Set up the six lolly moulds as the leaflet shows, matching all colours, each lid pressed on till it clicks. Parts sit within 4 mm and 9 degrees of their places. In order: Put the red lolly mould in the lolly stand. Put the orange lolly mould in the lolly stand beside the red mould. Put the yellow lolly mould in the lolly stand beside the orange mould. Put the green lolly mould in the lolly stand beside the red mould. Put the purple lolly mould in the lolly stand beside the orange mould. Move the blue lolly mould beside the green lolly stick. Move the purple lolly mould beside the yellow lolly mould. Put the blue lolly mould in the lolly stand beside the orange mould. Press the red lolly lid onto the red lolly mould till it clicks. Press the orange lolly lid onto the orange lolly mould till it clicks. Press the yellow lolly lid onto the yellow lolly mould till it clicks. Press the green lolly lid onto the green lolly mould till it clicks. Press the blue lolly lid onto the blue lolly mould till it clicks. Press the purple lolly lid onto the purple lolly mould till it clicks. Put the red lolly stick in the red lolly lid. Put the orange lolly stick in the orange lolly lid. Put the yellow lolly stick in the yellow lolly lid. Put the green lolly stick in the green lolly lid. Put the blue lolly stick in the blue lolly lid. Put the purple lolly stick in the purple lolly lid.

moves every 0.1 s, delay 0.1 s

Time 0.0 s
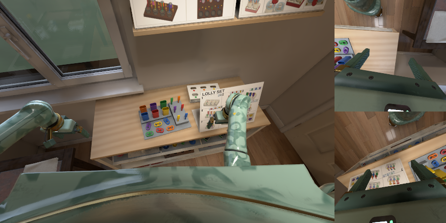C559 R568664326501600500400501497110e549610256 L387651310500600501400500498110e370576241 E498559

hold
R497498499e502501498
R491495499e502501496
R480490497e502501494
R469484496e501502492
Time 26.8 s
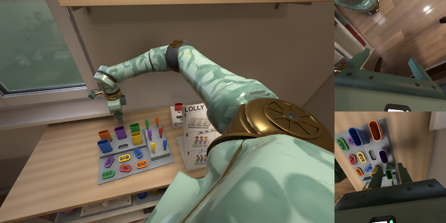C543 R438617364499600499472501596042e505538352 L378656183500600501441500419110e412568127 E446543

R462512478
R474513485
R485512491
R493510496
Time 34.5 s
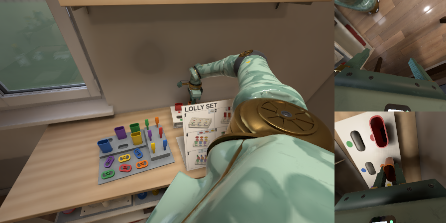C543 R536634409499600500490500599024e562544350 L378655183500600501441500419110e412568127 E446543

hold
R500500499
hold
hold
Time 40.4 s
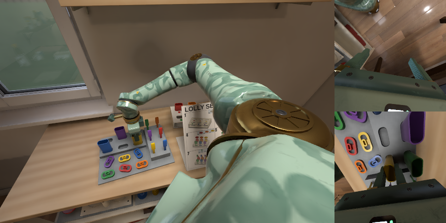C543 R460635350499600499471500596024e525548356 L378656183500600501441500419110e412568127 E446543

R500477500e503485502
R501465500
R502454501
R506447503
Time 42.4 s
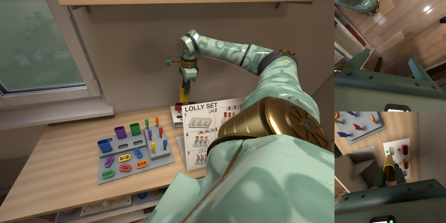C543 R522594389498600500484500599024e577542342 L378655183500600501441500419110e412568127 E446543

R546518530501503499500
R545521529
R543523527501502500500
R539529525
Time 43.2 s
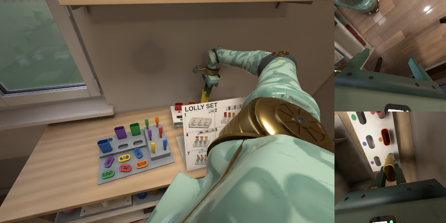C543 R555615410498600500489500599024e576542343 L378655183500600501441500419110e412568126 E446543

R502511500
hold
hold
hold
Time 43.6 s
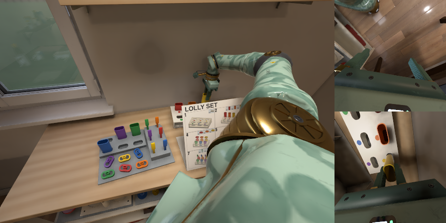C543 R556620411499600501489499599024e574542344 L378655183500600501441500419110e412568126 E446543

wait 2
R501503500
R501506500500500499500
R501509500
R500512500
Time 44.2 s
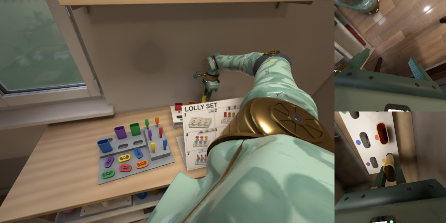C543 R556622411499600501489499599024e574542344 L378655183500600501441500419110e412568127 E446543

R500518500
R500521500
R500521499
R500517500
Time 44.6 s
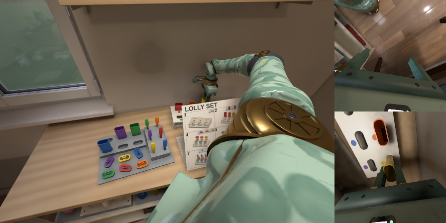C543 R556629411500600501489499599024e570543347 L378655183500600501441500419110e412568127 E446543

R500512500
R500507500
hold
hold
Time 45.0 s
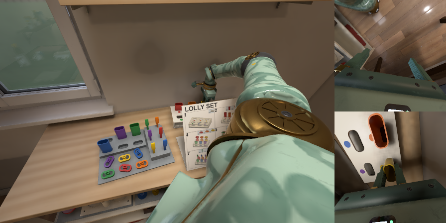C543 R556635411500600501489499599024e567544348 L378655183500600501441500419110e412568126 E446543

R500500499500500500518
hold
hold
hold
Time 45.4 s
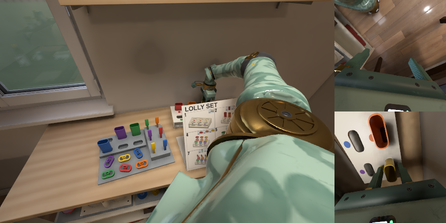C543 R556635411500600501489499599042e567544348 L378655183500600501441500419110e412568127 E446543

R501499500
R501495500
R500489500
R500480500
R498472499
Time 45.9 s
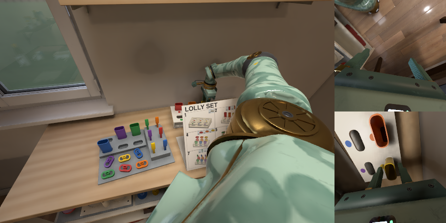C543 R556633411500600501489499599042e568544347 L378655183500600501441500419110e412568126 E446543

R487470493
R473473487
R462479482
R456486479499499500500
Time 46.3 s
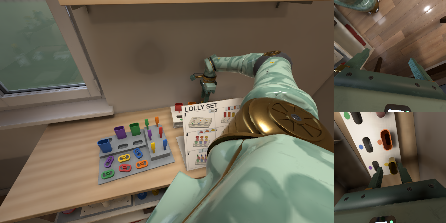C543 R551621408499600501489499599042e575542344 L378655183500600501441500419110e412568127 E446543

R454491478499497500500
R453493478500497500500
R454495478500497500500
R454496477499497500500
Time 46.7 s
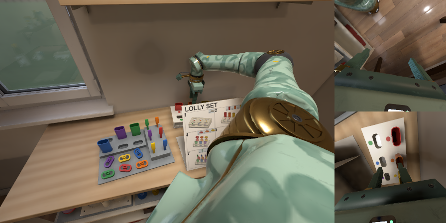C543 R531616399500600501486499599042e574542344 L378655183500600501441500419110e412568127 E446543

R453497477499497501500
R452498478499496501500
R453499478500496500500
R454499478500496500500
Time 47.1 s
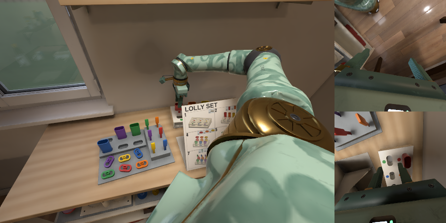C543 R510615390499600500481500598042e566540348 L378655183500600501441500419110e412568127 E446543

R453500478500496501500
R453501478499496501500
R453502478499497500500
R453502478500497500500e462497508
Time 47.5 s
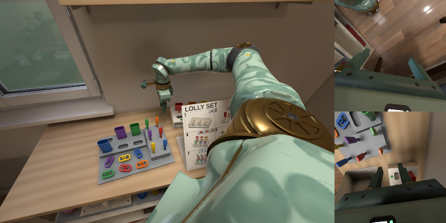C543 R490616380499600500475500597042e554540353 L378655183500600501441500419110e412568127 E446543

R454504478500497501500e461498506
R455506478500497501500
R457509479
R461511482
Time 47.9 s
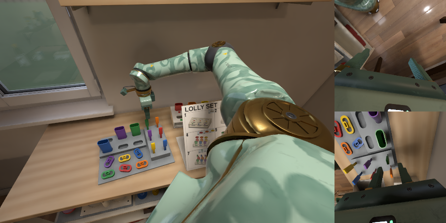C543 R469618371500600499471500596042e536540356 L378655183500600501441500419110e412568127 E446543

R472512487
R482512491
R491510495
R497507498
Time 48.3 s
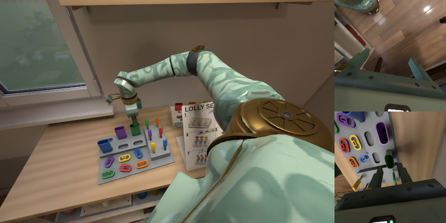C543 R456623365500600499471501596042e523543356 L378655183500600501441500419110e412568127 E446543

hold
R500500500
hold
hold
hold
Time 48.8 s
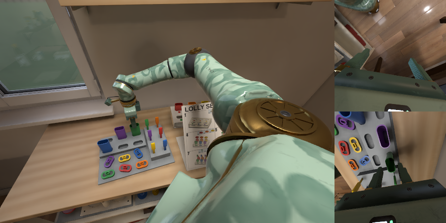C543 R455625364499600499471500596042e522544356 L378655183500600501441500419110e412568127 E446543

R500506501
R500513501
R500519500
R500520500500500501500
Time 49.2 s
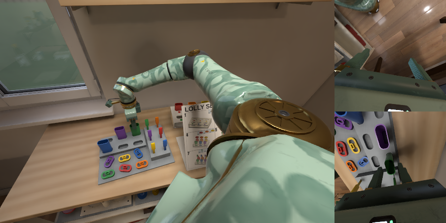C543 R455629365499600499471500596042e522545355 L378655183500600501441500419110e412568127 E446543

R500516500
R500510500
hold
hold
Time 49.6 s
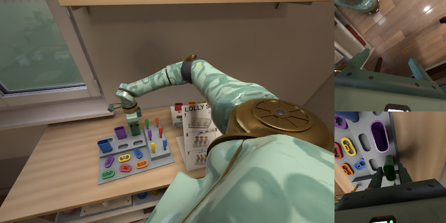C543 R455635365499600499471500596042e520549355 L378655183500600501441500419110e412568127 E446543

R501499500500500500460
R501500500500500500460
R500500500500500500476
hold
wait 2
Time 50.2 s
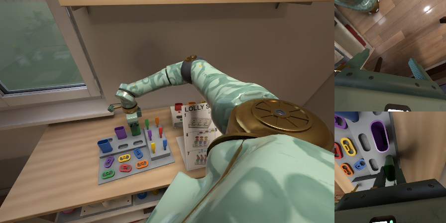C543 R455635365499600499471500596024e520549355 L378655183500600501441500419110e412568127 E446543

R500496500
R500492500
R501485500
R502477499
R501465500
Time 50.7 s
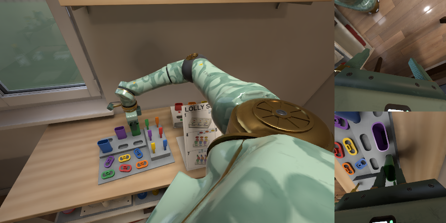C543 R455632365498600499471500596024e521547355 L378655183500600501441500419110e412568127 E446543

R502456501
R507451502500501499500
R513449505500503499500
R524454509500503500500
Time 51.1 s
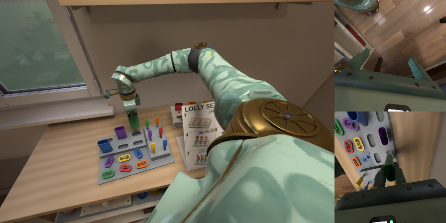C543 R456614365498600500471500596024e526539356 L378656183500600501441500419110e412568127 E446543

R534463514500504500500
R543476518500504499500
R548487520500504499500
R550496520500505499500
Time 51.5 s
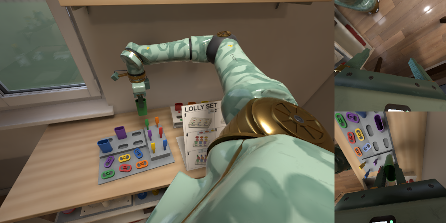C543 R470598371498600500476499597024e541533356 L378655183500600501441500419110e412568127 E446543

R552503521500505499500
R552509521500504499500
R549513520500504499500
R548518519500504499500
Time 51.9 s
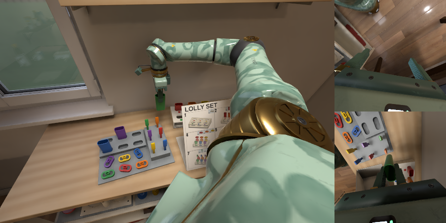C543 R491599380498600500483499598024e558536352 L378655183500600501441500419110e412568127 E446543

R547522519500504500500
R541526517
R534530514501501500500
R522528509501501499500
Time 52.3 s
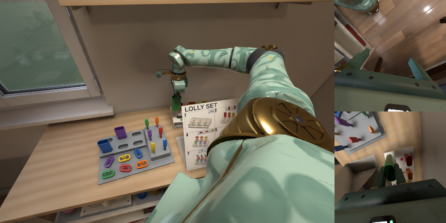C543 R511608387498600500488500599024e570540347 L378655183500600501441500419110e412568127 E446543

R511523505
R504516501
R501510500
hold
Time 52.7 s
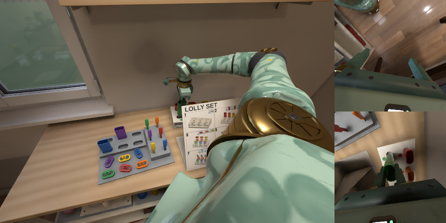C543 R518619390499600501489499599024e571541346 L378655183500600501441500419110e412568127 E446543

hold
hold
R500500499
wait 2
R500499500
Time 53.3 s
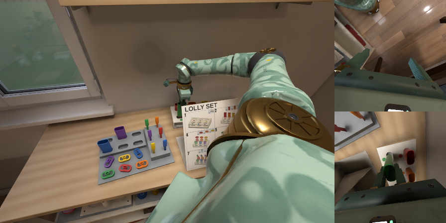C543 R517620390499600501489499599024e571541346 L378655183500600501441500419110e412568127 E446543

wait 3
R499503500
R499507501
R500511501499500501500
R500513500
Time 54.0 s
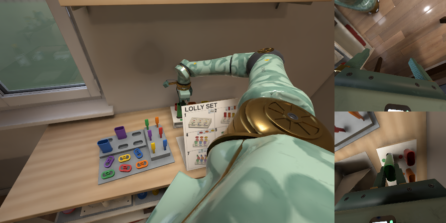C543 R517622390499600501489499599024e570541347 L378655183500600501441500419110e412568127 E446543

R500517499
R500521500
R500520500
R500518500
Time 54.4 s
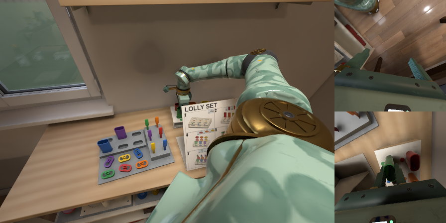C543 R517630390499600500489500599024e567542348 L378655183500600501441500419110e412568127 E446543

R500513500
R500507499
hold
hold
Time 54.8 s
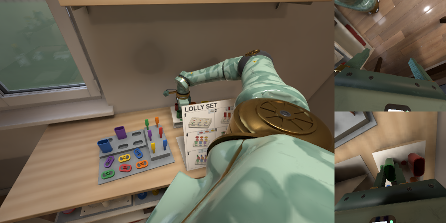C543 R517635390498600500489500599024e565543349 L378655183500600501441500419110e412568127 E446543

hold
R500500500
R500500500500500500518
hold
hold
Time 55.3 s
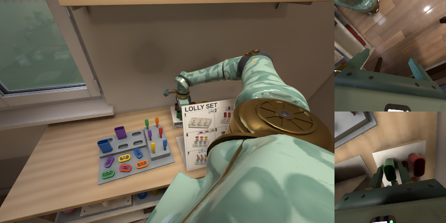C543 R517635390498600500489500599042e565543349 L378655183500600501441500419110e412568127 E446543

hold
R500499500
R500495500
R501489500
R501480500
R498473498
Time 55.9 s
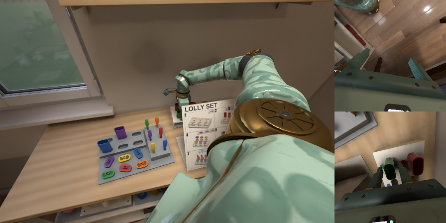C543 R517633390498600500489500599042e566543349 L378655183500600501441500419110e412568127 E446543

R484474493
R468479487
R455485483500498499500
R451491481500497499500e469495513
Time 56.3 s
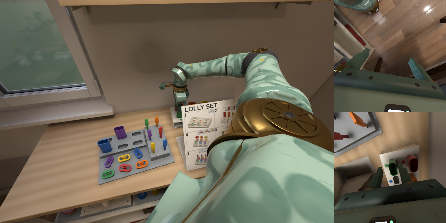C543 R510622388498600500489499599042e566542349 L378655183500600501441500419110e411568127 E446543

R450495480500496500500e465493513
R449496479500496501500
R450497479500496500500
R450499479500495500500
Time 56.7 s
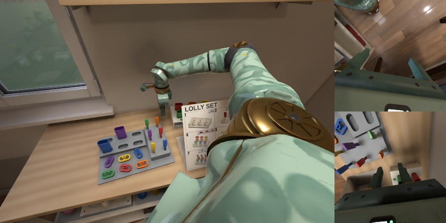C543 R488619379499600500484499599042e552539354 L378655183500600501441500419110e412568127 E446543

R449499480500494500500
R450500480499495500500
R449501479499495501500
R449503479500496501500
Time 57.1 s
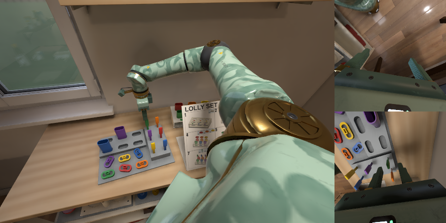C543 R466619370500600500476500597042e532539356 L378655183500600501441500419110e412568127 E446543

R452504481500497501500
R455505482500497501500
R464507485
R475508490
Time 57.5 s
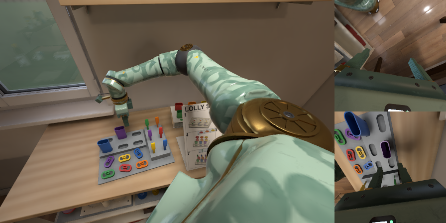C543 R445621362499600499471501596042e513541354 L378655183500600501441500419110e412568127 E446543

R487508495
R495506498
R499503500
hold
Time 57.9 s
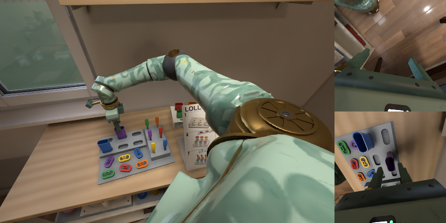C543 R438624359499600499471501596042e505544351 L378655183500600501441500419110e412568127 E446543

hold
hold
R500504500
R500509500
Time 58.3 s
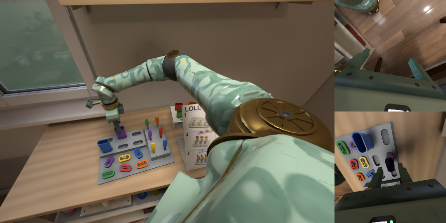C543 R437625359499600499471500596042e505544352 L378655183500600501441500419110e412568127 E446543

R500514500
R500517500
R500517500
R500513500
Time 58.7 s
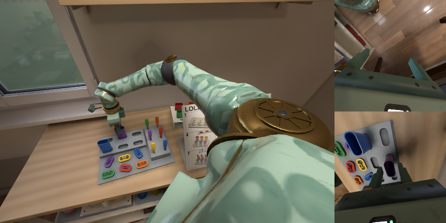C543 R437631360499600499471501596042e504547351 L378655183500600501441500419110e412568127 E446543

R500509500
R500505500
R500503500
hold
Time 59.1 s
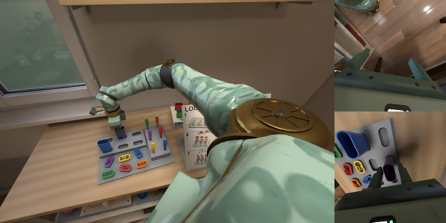C543 R437635360499600499471500596042e503550350 L378655183500600501441500419110e412568127 E446543

hold
R501499500501500500460
R501499500501500500460
R500499499500500500464
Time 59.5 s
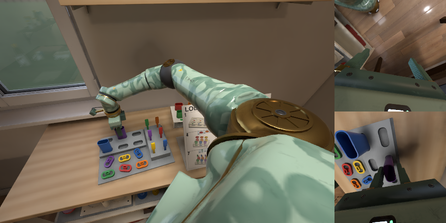C543 R437635360499600500471500596024e503550350 L378655183500600501441500419110e412568127 E446543

hold
hold
R501500500
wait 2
R500496500
R500491500
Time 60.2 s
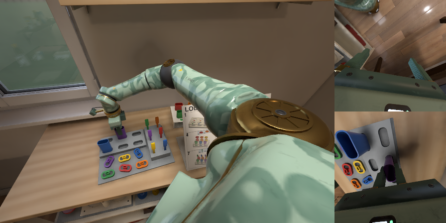C543 R437635360499600500471500596024e503550350 L378655183500600501441500419110e412568127 E446543

R501484500
R502477500
R503467501
R508459503
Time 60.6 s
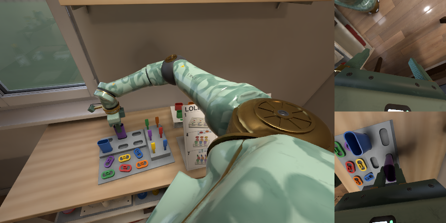C543 R437629360498600500471500596024e505546351 L378655183500600501441500419110e412568127 E446543

R520458506500501500500
R531462510
R540470513499502499500
R545476515499503499500
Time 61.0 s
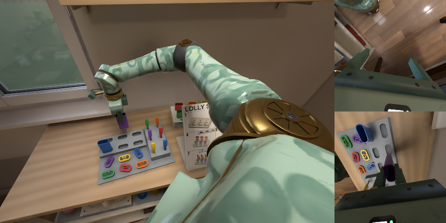C543 R445612362498600500471499596024e515537355 L378655183500600501441500419110e412568127 E446543

R548482516500503499500
R549486516500502499500
R550488516499503499500
R550490517499503499500e546497495
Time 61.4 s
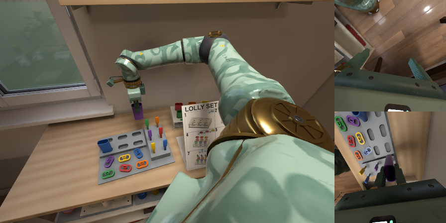C543 R465603369498600500475499597024e535533356 L378655183500600501441500419110e412568127 E446543

R551493517500503499500
R551495517500504499500
R551497517500504499500
R552498518500503499500
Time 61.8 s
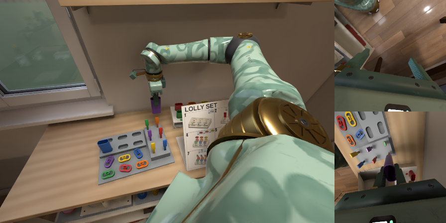C543 R486600376498600500480500598024e555534353 L378656183500600501441500419110e412568127 E446543

R552500517500503499500
R551501517500503500500
R551504517500503500500
R551507517500503499500
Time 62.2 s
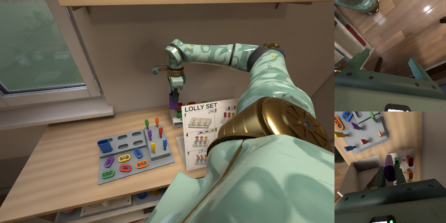C543 R508600383498600500484500599024e571539346 L378656183500600501441500419110e412568127 E446543

R549513517500503499500
R546519516500502499500
R539527513e513509488
R529533509e507509493
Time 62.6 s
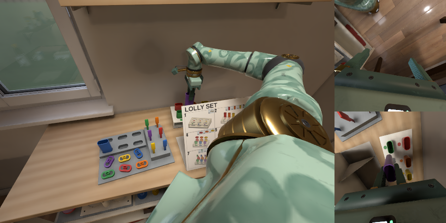C543 R529605390498600500488500599024e581544339 L378656183500600501441500419110e412568127 E446543

R516530506
R507524502
R502516500
R500509500
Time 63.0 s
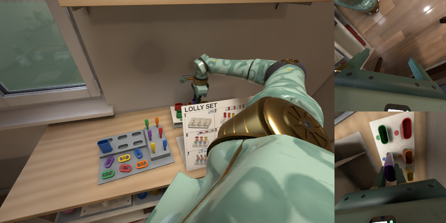C543 R537618392499600500488500599024e582546338 L378656183500600501441500419110e412568127 E446543

R500504500
hold
hold
hold
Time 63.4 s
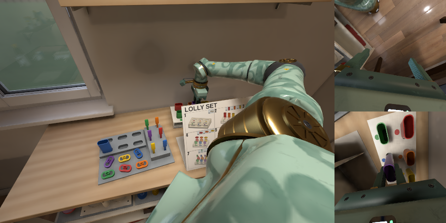C543 R537621392499600500488500599024e581546339 L378656183500600501441500419110e412568127 E446543

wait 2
R500503499501501500500
R500506499502501500500
R501510499
R501513500e497495504
